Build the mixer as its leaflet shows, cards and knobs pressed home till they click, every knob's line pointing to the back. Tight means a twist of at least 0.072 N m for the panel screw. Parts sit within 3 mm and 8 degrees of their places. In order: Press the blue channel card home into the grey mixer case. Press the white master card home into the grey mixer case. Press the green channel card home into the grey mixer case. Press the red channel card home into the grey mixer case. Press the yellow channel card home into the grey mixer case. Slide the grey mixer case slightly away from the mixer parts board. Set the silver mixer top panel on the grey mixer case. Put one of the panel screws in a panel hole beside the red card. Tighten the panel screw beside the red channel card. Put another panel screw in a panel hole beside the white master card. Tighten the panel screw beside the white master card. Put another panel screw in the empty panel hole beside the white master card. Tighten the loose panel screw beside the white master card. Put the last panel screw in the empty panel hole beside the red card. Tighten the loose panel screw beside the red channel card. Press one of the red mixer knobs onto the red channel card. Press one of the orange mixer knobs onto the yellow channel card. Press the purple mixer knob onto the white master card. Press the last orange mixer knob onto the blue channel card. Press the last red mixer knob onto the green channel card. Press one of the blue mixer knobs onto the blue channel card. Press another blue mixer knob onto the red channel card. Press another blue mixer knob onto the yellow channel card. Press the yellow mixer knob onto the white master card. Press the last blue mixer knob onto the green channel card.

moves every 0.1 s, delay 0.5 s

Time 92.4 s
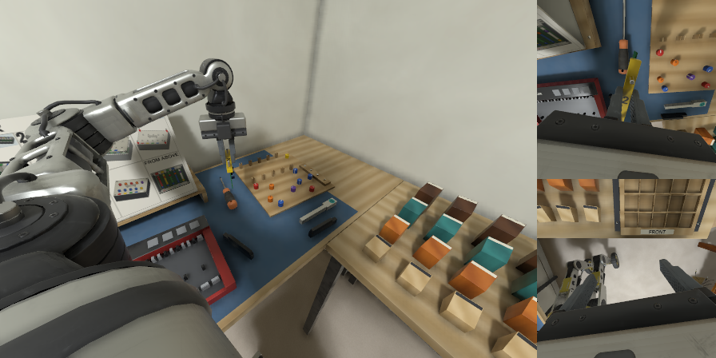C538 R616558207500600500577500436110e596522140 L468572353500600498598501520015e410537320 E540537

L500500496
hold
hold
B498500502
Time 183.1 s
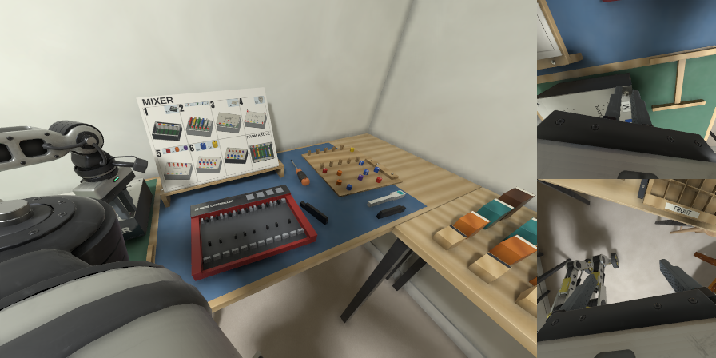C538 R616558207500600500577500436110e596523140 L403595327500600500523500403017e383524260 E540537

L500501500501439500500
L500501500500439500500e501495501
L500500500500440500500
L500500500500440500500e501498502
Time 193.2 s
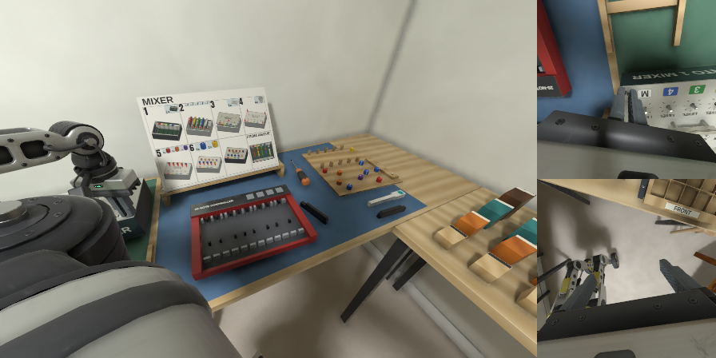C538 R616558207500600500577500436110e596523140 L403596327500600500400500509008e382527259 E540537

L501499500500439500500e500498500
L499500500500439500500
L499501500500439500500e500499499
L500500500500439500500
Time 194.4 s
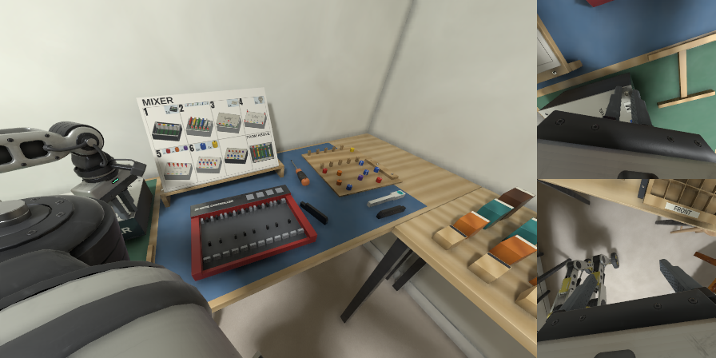C538 R616558207500600500577500436110e596523140 L403596327500600500497500400017e383525259 E540537

L500500500500439500500
L500500500500439500500
L500500500500439500500e501496501
L500500500500439500500
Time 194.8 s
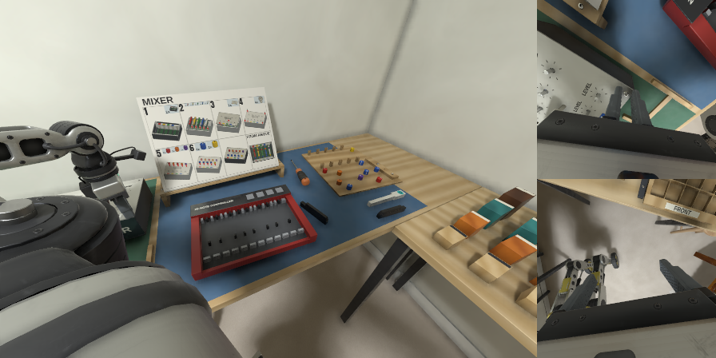C538 R616558207500600500577500436110e596523140 L403595327500600500583500444017e383523260 E540537

L500500500500439501500e501496502
L500500500500440501500
L500500500500440500500e501496502
L500500499500439500500
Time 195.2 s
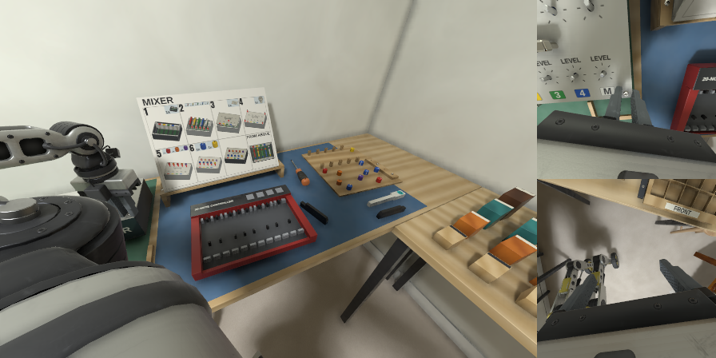C538 R616558207500600500577500436110e596523140 L403595327500600500598500519017e383521260 E540537

L500500500500439500500e501495501
L500500500500439500500
L500500500500439500500e501496501
L500500500500447500483
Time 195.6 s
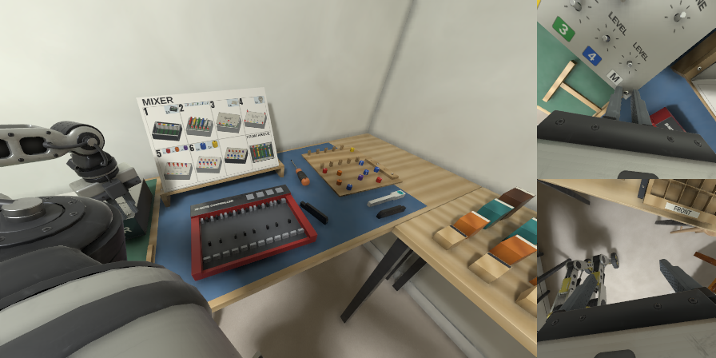C538 R616558207500600500577500436110e596523140 L403595327500600500538500593017e384519261 E540537

L500500500500489500500
L500500499500534500500e499505498
L500500499500556500500
L500500500500560500500e498507498
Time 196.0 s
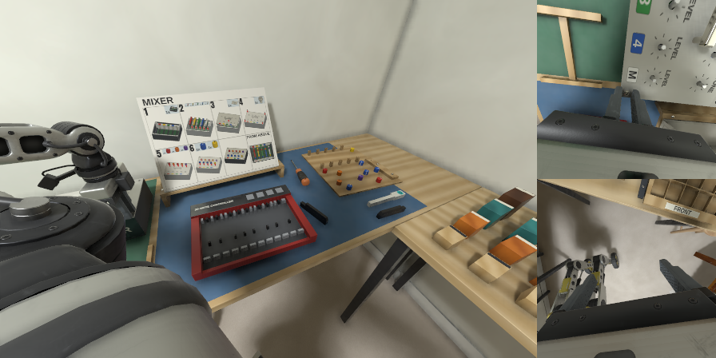C538 R616558207500600500577500436110e596523140 L403595327500600500461500592017e384517262 E540537

L500500500500561500500
L500500500500561500500e499506500
L500500500500561500500
L500500500500561500500e499506499
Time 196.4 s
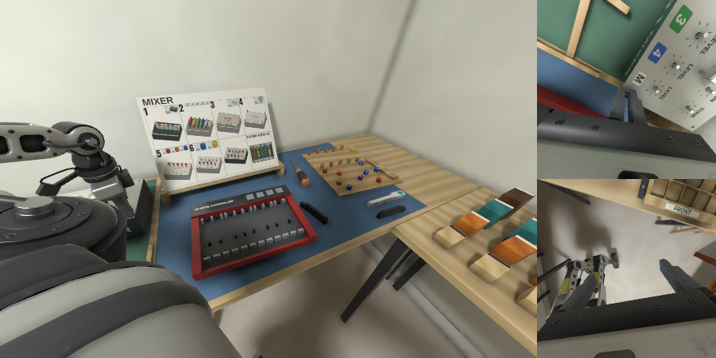C538 R616558207500600500577500436110e596523140 L403595327500600500453500588008e384517261 E540537

L500500500500561500500
L500499501500561500500e499505500
L500499501500561500500
L500499501500561500500e499506500
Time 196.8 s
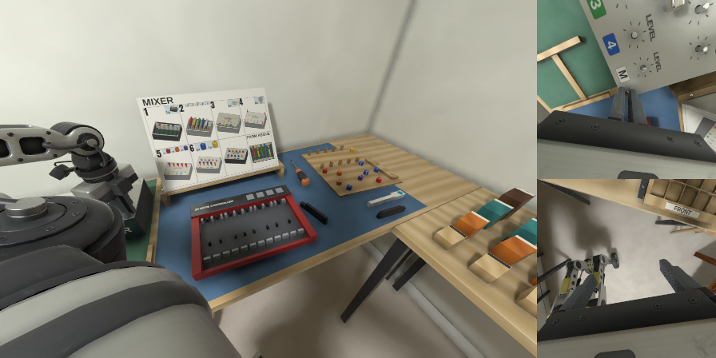C538 R616558207500600500577500436110e596523140 L403595327500600500539500592008e384520261 E540537

L501499501500561500500
L501499501500560499500e499505499
L501499501500560499500
L501499501500561499500e499505499
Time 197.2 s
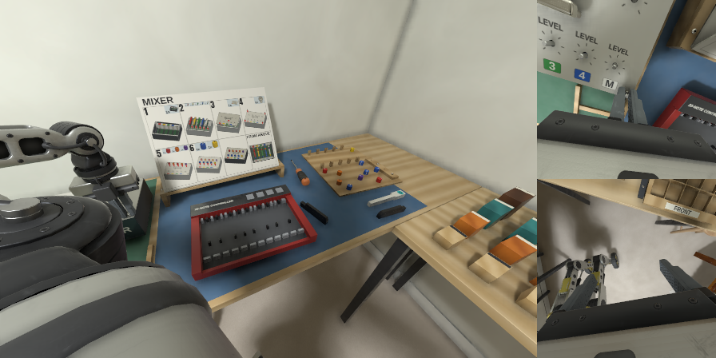C538 R616558207500600500577500436110e596523140 L403595327500600500596500527008e383521260 E540537

L501499501500561499500
L501499501500561499500e499505499
L502499500500561499500
L502499500500561499500e499505498
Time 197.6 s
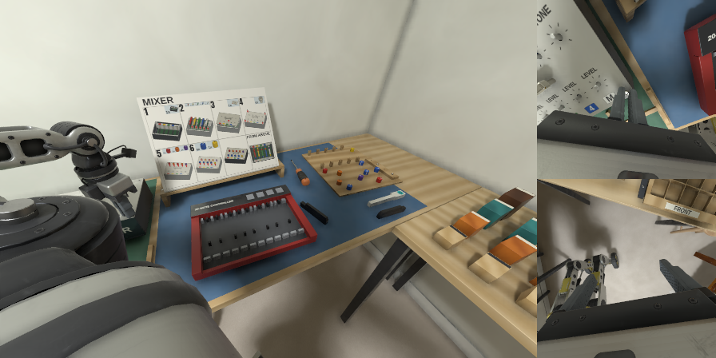C538 R616558207500600500577500436110e596523140 L403595327500600499582500442008e383523260 E540537

L502499500500561499500
L502499500500561499500
L501499500500561499500e500502500
L501499500500561500500
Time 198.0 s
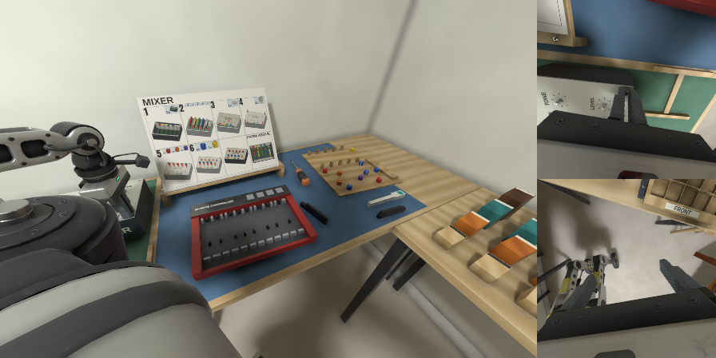C538 R616558207500600500577500436110e596523140 L403596327500600499517500401008e383525260 E540537

L501499499500561500500e500505500
L501499499500556500500
L501499499500536500500
hold
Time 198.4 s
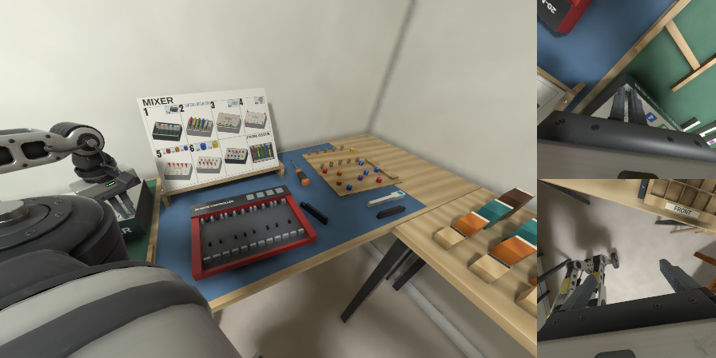C538 R616558207500600500577500436110e596523140 L403596327500600500434500425008e383526259 E540537

hold
L501499499499500500500
hold
hold
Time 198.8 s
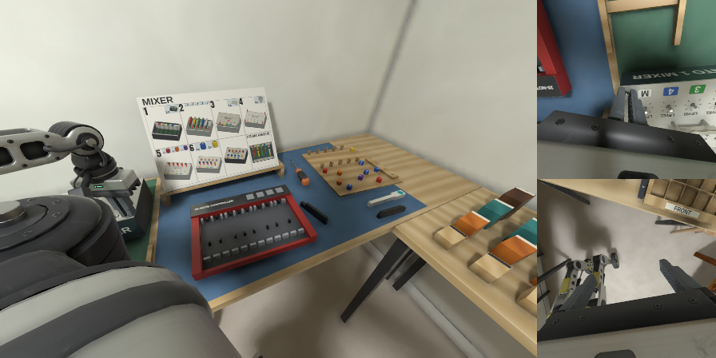C538 R616558207500600500577500436110e596523140 L403595327500600500400500509008e382527259 E540537

L501499499500475500510e500500500
L501499499500450500509
L501499499500439500500e500499500
L500500500500439500500
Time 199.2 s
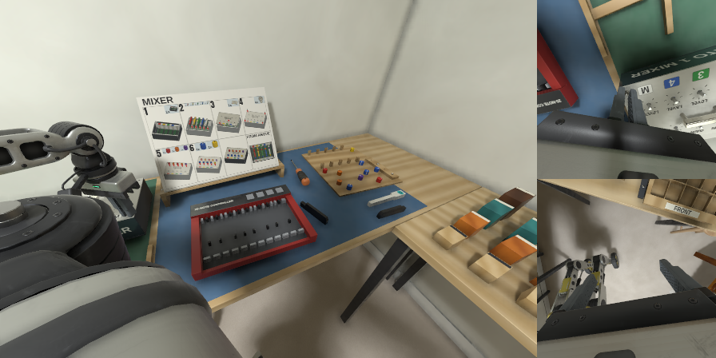C538 R616558207500600500577500436110e596523140 L403595327500600500401500514008e382527259 E540537

L499500500500439500500e500499500
L499500500500439500500
L500500500500439500500e500498499
L500500500500439500500
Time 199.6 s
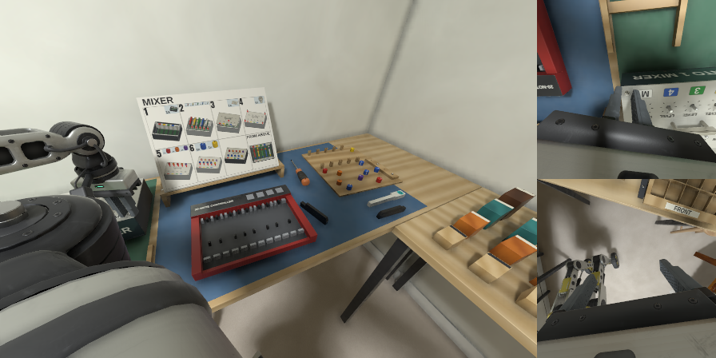C538 R616558207500600500577500436110e596523140 L403595327500600500405500469017e382526259 E540537

L500500500500439500500e500498499
L500500500500439500500
L500500500500440500500e500498499
L500500500500440500500
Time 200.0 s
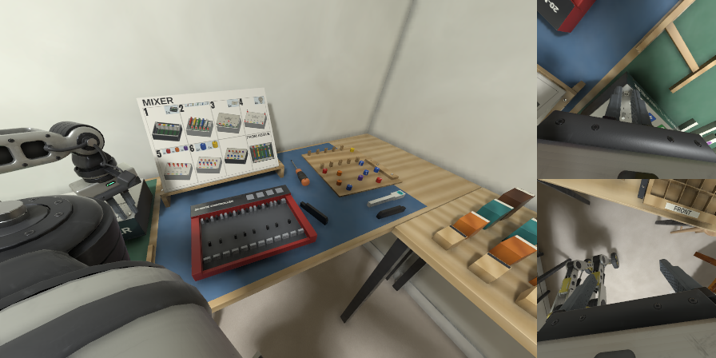C538 R616559207500600500577500436110e596523140 L403596327500600500454500411017e383526260 E540537

L500501500500439501500e500497499
L500501500500439501500
L500500500500439500500e501497502
L500500500500439500500
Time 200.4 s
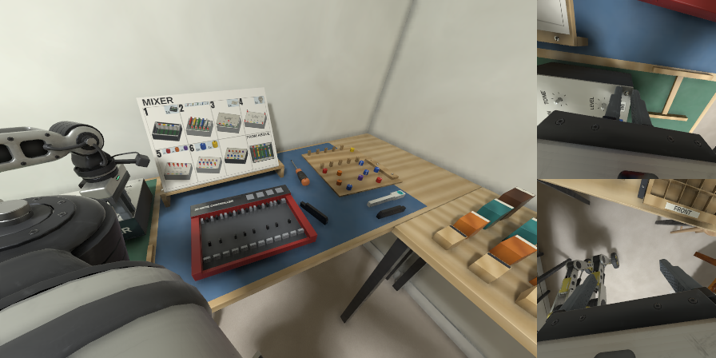C538 R616558207500600500577500436110e596523140 L403595327500600500541500409017e383524260 E540537

L500500500500439500500e500497499
L500500500500440500500
L500500500500440501500e501496502
L500500500500439501500
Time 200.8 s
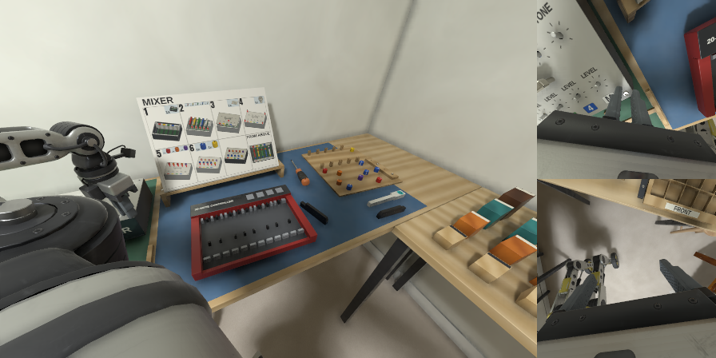C538 R616558207500600500577500436110e596523140 L403596327500600500597500474017e383523260 E540537

L500500500500439500500e501496501
L500500500500439500500
L500500500500439500500e501496501
L501500500500439500500
